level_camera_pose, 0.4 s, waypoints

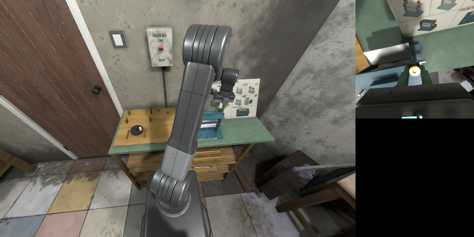R 270 495 586, 0 100 0, 100 0 -1, 28. Base. Head -5 44. Camera 684, 0 70 71, 100 0 0
R568624396500600500600500499028 B500500500 E500500

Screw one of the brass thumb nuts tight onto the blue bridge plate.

R568624396501600500599499483043
